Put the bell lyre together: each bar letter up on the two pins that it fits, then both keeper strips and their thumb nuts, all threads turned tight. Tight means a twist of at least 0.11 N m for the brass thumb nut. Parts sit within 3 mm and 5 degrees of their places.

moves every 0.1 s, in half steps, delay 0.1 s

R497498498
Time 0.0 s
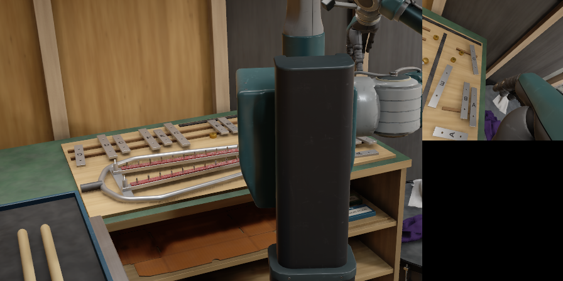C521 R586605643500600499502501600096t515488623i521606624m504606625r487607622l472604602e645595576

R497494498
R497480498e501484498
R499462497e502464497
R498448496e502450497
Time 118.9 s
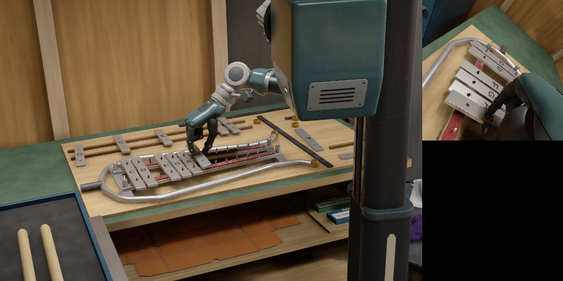C521 R484657634488599494407487466005t515534623i515562625m506545562r490543556l478542551e584618614

R504496500480502525500
R504498500480502525500
R500502500486502515500
R498506499494500506500
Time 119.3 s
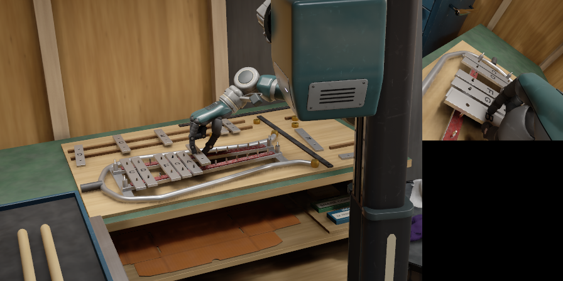C521 R484657634472594481410468470005t515534623i515562625m506545562r490543556l478542551e585621608

R502506501496496507500
R507504504495492511500
R505500503495494511500
hold
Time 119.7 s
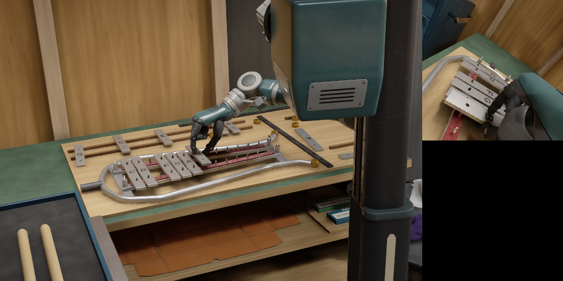C521 R485658635467592477414461468005t515534623i515562625m506545562r490543556l478542551e584623607

hold
Rt500510497
hold
R501500498
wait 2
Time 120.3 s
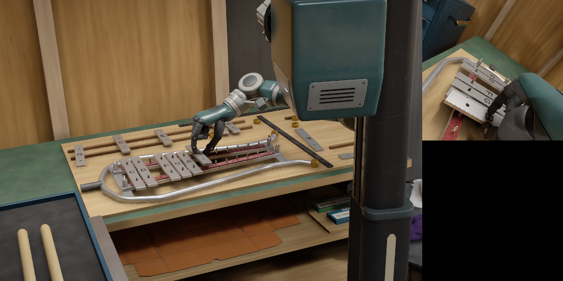C521 R485658635466591477414460468005t515534623i515562625m506545562r490543556l478542551e584623606

R499500497
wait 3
R499500497499496497500
R501500498497494493500
hold
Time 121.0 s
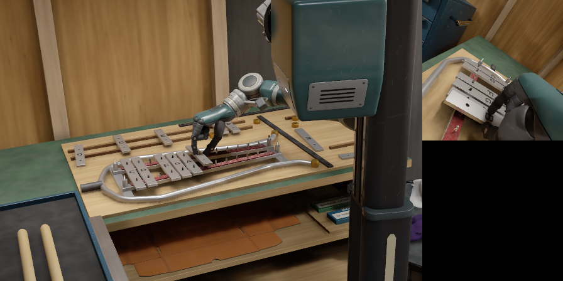C521 R485658635468591476414461467005t515534623i515562625m506545562r490543556l478542551e583623607

hold
R499502497
R499506497
R498510499
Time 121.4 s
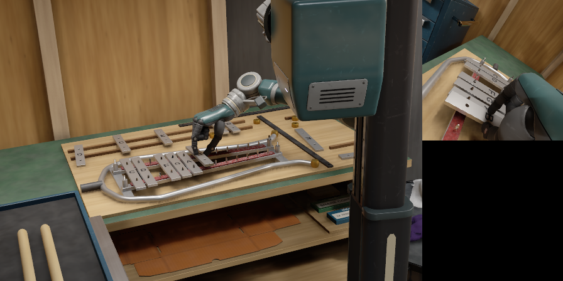C521 R485658635469592474414462466005t515534623i515562625m506545562r490543556l478542551e583622609

R498510499
R498510499
R499510497
R499498497
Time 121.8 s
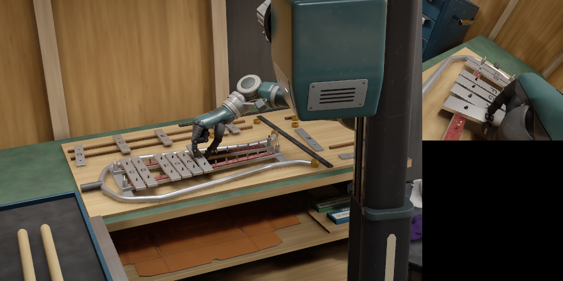C521 R485660635469592474414462466005t515534623i515562625m506545562r490543556l478542551e583623608

R498498499
hold
hold
hold
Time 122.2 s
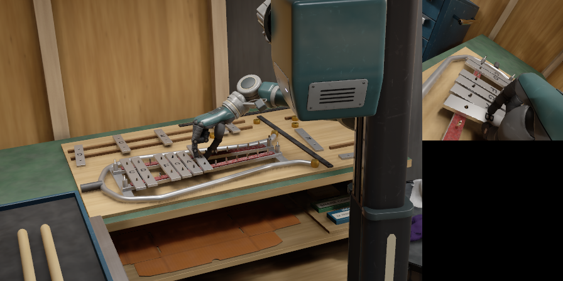C521 R485660635469592474414462466005t515534623i515562625m506545562r490543556l478542551e583623608

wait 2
R499498497
R499498497500502500500
hold
R501500498498502499500
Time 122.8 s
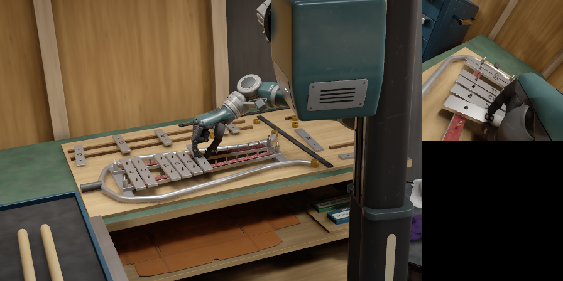C521 R485660635469592475414462467005t515534623i515562625m506545562r490543556l478542551e583623608

R500502500495500497500
R497502501489500495500
R497502501484500495500
R497502501484500495500
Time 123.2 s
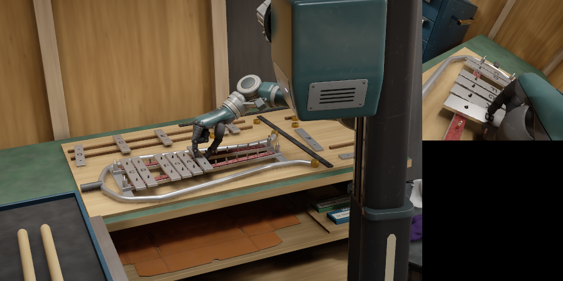C521 R485660635471591471413462469005t515534623i515562625m506545562r490543556l478542551e582623609

R497502501489498495500
hold
R499500497500500500500
hold
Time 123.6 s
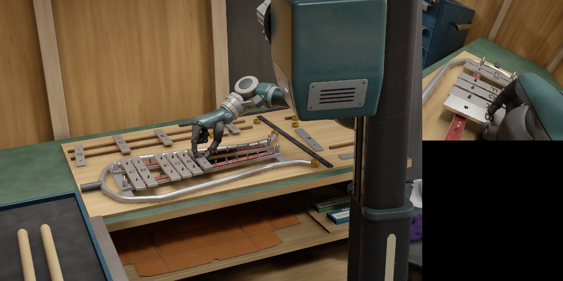C521 R485660635473589464412462471005t515533623i515562625m506545562r490543556l478542551e580623612

hold
Rt500505499i501492498
Rt500501500i500499500
Rt500499500i500501500
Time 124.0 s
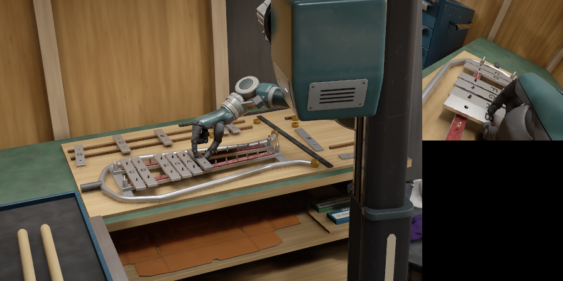C521 R485660635473589464412462471006t515533623i515562625m506545562r490543556l478542551e581623611

Rt500499500i500502500
Rt500498500i500503500
Rt500497500i500504500
Ri500502500
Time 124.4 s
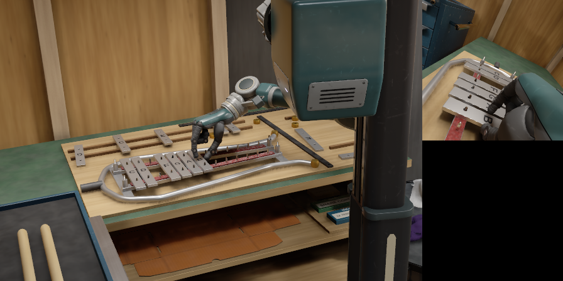C521 R485660635473589464412462471008t514531624i515564625m506545563r490543556l478542551e581623611

Rt501497500i500502500m500499504r500499502l500499501
Rt501497500m500499506r500498506l501498505
Ri500502500m500500506r500499505l500499503
Rt500498501m500501504r500499503l501498505
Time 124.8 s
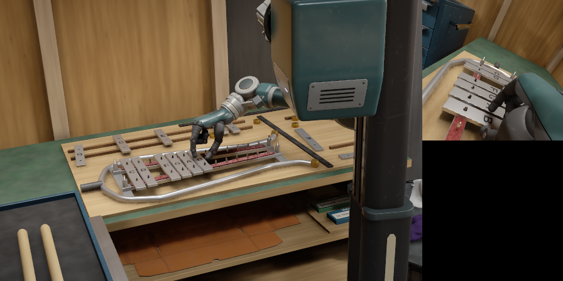C521 R485660635473589464412462471013t515528624i515567625m506544566r490542558l478541552e581623611

Rm500501503r500500502l501499504
R498492499m500500502r500500502
R497478498m500500502r500500502l500500502
R483464508m500500502r500500502l500500502
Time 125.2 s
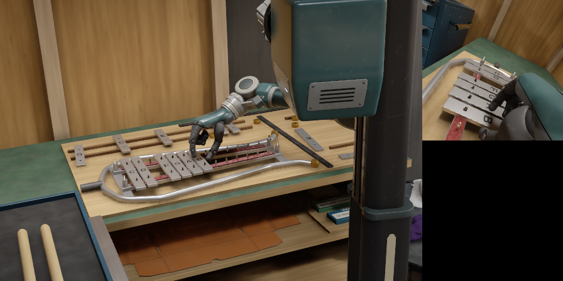C521 R485659635473589464412462471016t515526625i515568625m506545571r490541563l479539558e581622612

R461460525502500497500r500500502
R435468545506500494500m500500501r500500502
R415482558511500493500m500499501
R402492564515502491500r500499501
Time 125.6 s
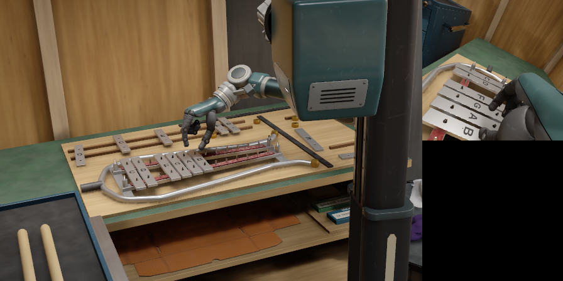C521 R476653642475591466411465470016t515526625i516568625m507545572r490541565l479539560e572621623

R399496565519502488500m500499501
R402496564521502489500
R404496565521502489500m500500501
R403498567521502489500
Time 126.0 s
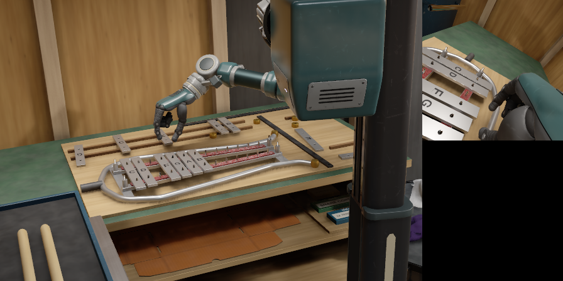C521 R457653656482596478409476467016t515526625i515568625m507544574r490540566l479539560e553616638

R403498567519502488500
R404498565519502488500
R404498565520502491500
R411506561519502493500
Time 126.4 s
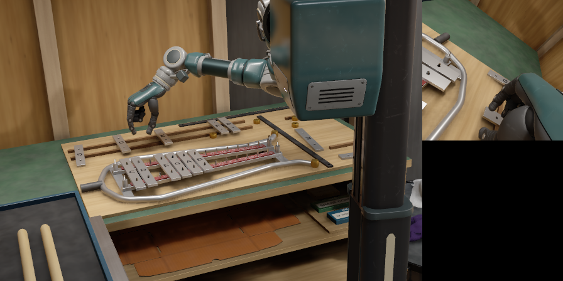C521 R439653668490599488407486466016t515526625i516568625m507544574r490540566l479539560e537610646

R426526553515502495500
R449540537509500496500
R475546515
R493536500503500499500
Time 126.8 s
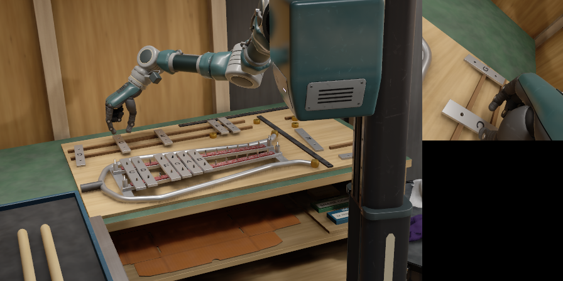C521 R424658680495600497406494466016t515526625i515568625m507544574r490540566l479539560e516604647

hold
hold
hold
hold
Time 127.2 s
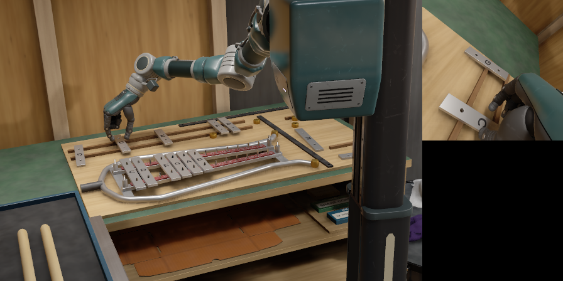C521 R423662681495600498406495466016t515526625i516568625m507544574r490540566l479539560e513605645

hold
R505496496
hold
hold
hold
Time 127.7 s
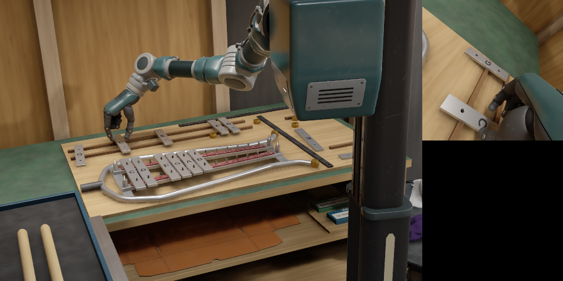C521 R423662680495600498406495466016t515526625i515568625m507544574r490540566l479539560e513605646

R507506497
R509516496499500502500
R509520496
R507516497
R504508498
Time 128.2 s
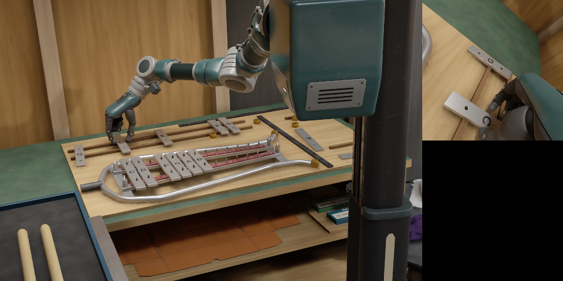C521 R424665680495600498406494466016t515526625i516568625m507544574r490540566l479539560e513606645

hold
hold
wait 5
Rt500506500i499497501
hold
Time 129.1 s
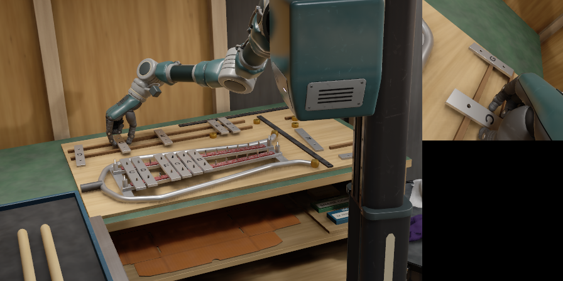C521 R424666680495600498406494466015t515526625i515568625m507544574r490540566l479539560e513606645

Rt500506500i500495500
Rt500502499
R504498498t500507498i501491498m500500499r500500499l500500499
Rt501512496i502486496m500500497r500500497l500500497
Rt501516495i502485495l501500497
Rm500500497r500500497
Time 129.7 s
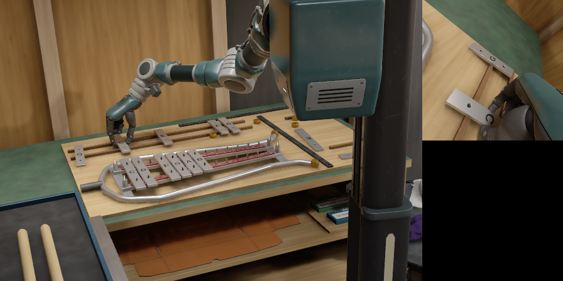C521 R424666680495600498406494466010t515530624i515565626m507544573r490540565l478539559e513606645

Ri502485496m500500497r500500497l501501498
Rm500500497l501500498
Rm500500497r500500497l500500498
Rm500500497l500500498
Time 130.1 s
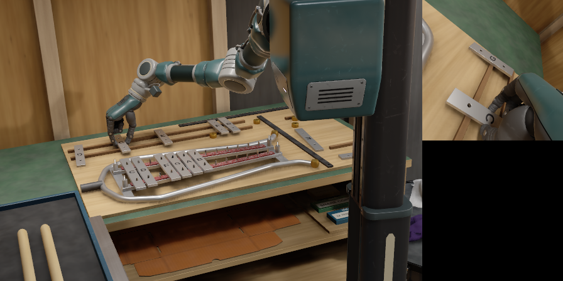C521 R424666680495600498406494466009t515530624i515565626m507544569r490540561l479540555e513606645

Rm500500497r500501497l500500498
R504494498
R504480498t502515496m500500497r500501498l500501498
R504464498
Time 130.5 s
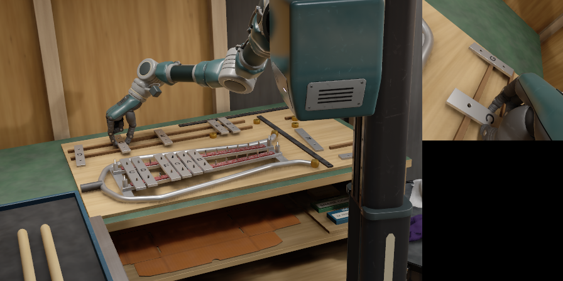C521 R424666680495600498406494466009t515531624i515565626m507544566r490541558l479540553e513606645

R510442492
R522428483m500501499r499501499l500501499
R550436465499500502500e573506512
R578460449e597526498
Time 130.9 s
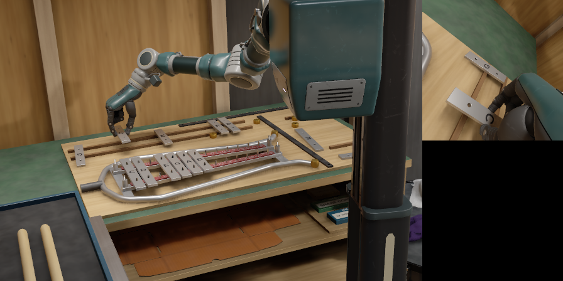C521 R426656679495600498406494466009t515530624i515565626m507544563r490541557l478541552e519604648

R596484439498500503500r500502499
R600494437
R600500437
R597500437499500502500
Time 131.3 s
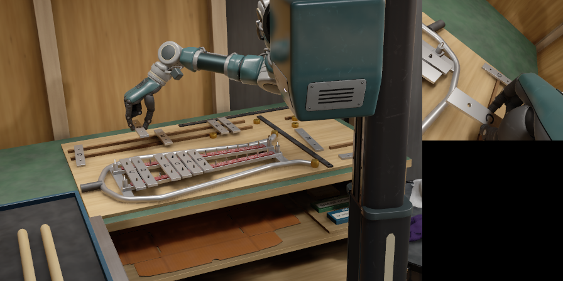C521 R442651669492600498406492466010t515530624i515565626m507545563r490543556l478542551e541610645

R598502436496500502500
R600502437496500502500
R600502437496500502500
R600502437
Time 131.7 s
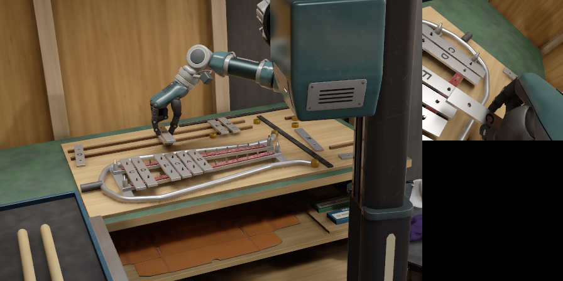C521 R462651656491600497406490466010t515530624i515565626m507545563r490543556l478542551e562615636

R598502436499500502500
R594504438499500502500
R585510444
R571520452497500501500
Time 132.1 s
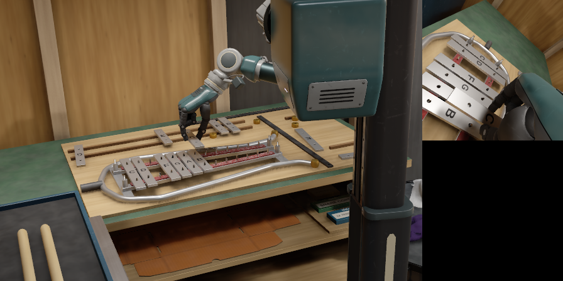C521 R484651643488599497407488467010t515530624i515565626m507545563r490543556l478542551e585616618

R545528469
R522534483
R506524494
hold
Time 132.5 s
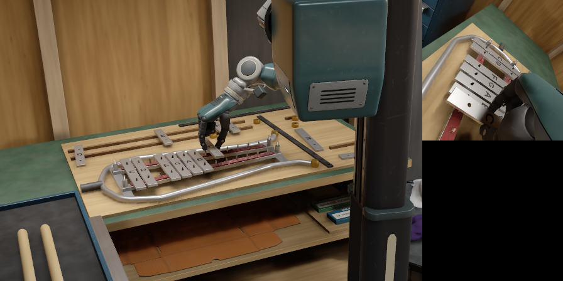C521 R492656637488599496407487467010t515530624i515565626m507545563r490543556l478542551e590616611

hold
hold
hold
hold
R494500499
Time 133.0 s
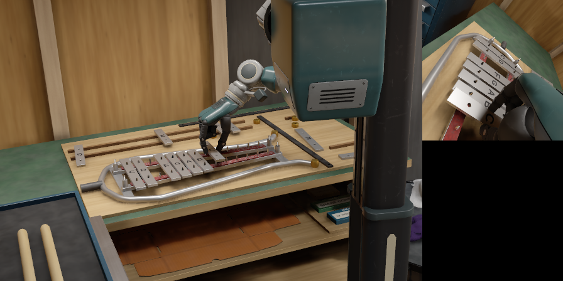C521 R492657637488599496407487467010t515530624i515565626m507545563r490543556l478542551e590616610

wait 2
R499500497
hold
Rt500515496i503484495
hold
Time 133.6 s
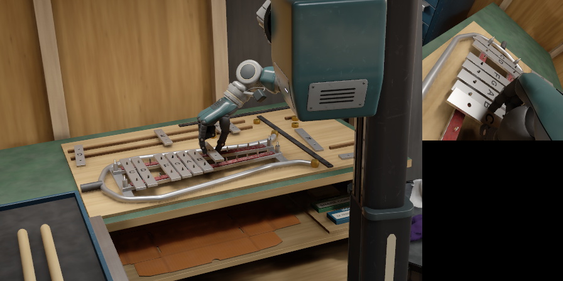C521 R492657637488599496407487467010t515530624i515565626m507545563r490543556l478542551e589616611

R498500496501496498500
R498502496502494497500
R498502496
hold
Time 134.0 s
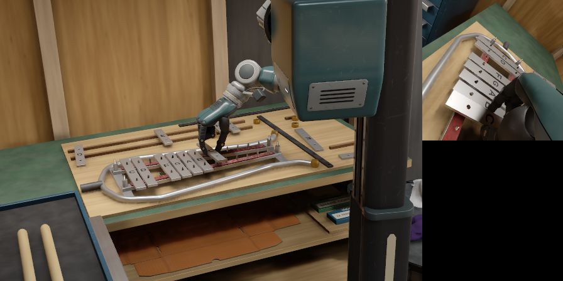C521 R492658637490599496407489464010t514530625i516565626m507545563r490543556l478542551e589616612

R499502497
R498506499t503516495i502485495
R498508499
R498508499
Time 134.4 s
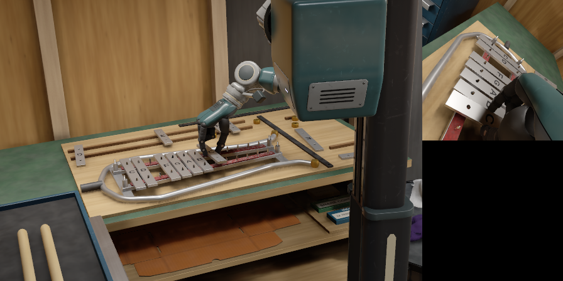C521 R492659637490599496407489464010t515530625i516565626m507545563r490543556l478542551e589616612

R499508497
R499506497
hold
hold
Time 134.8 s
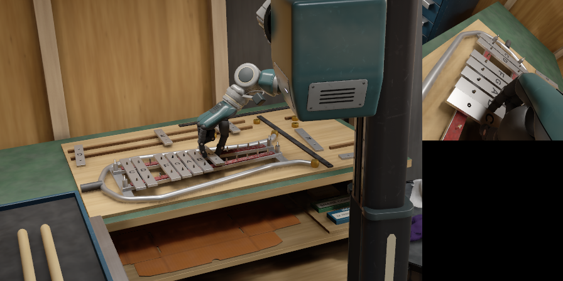C521 R492660637490599496407489464010t515530624i516565626m507545563r490543556l478542551e589616611

R499500497t501513496i502487496
Rt500505499i500494499
Rt500499500i500501500
Rt500499500
Rt500499500i500502500
Rt500498500i500502500
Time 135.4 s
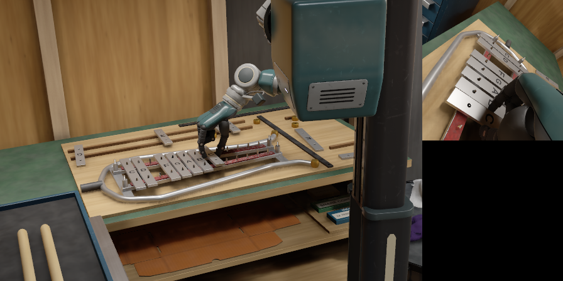C521 R492660637490599496407489464013t515528625i515567626m507545563r490543556l478542551e589616611

Rt500496500m500499503r500499502l500499501
Rt500497500m500499507r500496504l501497503
Rm499498507r500499505l501498505
Rm499500506r500499503l500499503
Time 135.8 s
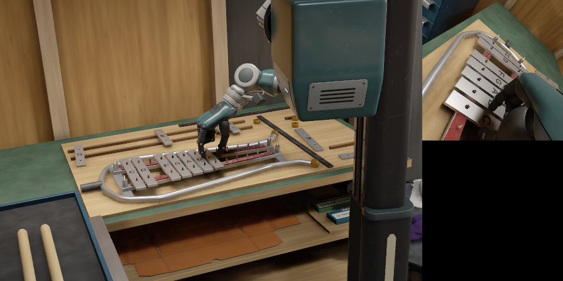C521 R492660637490599496407489464016t515525625i515569626m507544568r490541559l479539553e589616611

Rm500500502r500501504l500500502
Rm500500502r500500504l500501503
Rm500500502
R500488500m500500502r500500502l500500502
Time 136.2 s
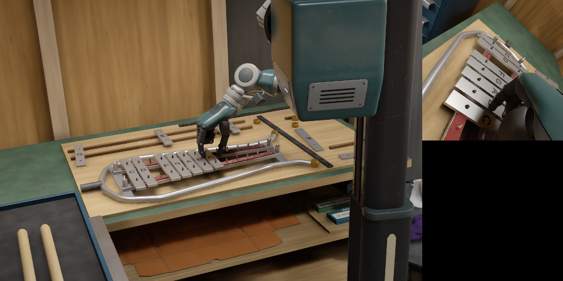C521 R492660637490599496407489464016t515525625i515569626m507543571r490541563l478539556e589616611

R501472503m500500502r500500502l500500501
R503462525r500499501
R507462554r500499501l501500501
R513476583
